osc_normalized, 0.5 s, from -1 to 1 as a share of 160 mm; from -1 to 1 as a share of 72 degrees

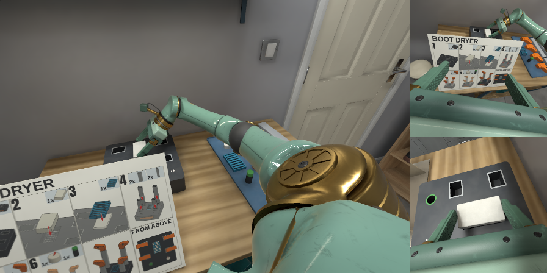R 616 -418 107, 48 56 -67, 76 -65 0, 87. L 397 38 365, 45 -69 -57, -83 -56 3, 110. Base. Head -58 36. Camera 116 -75 559, 42 -69 -59, -85 -52 0

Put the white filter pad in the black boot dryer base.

[-0.001, 0.005, -0.071, 0.000, 0.000, 0.000, -0.40, 0.000, 0.000, 0.000, 0.000, 0.000, 0.000, -1.00, 0.000, 0.000, 0.000, 0.000, 0.000]
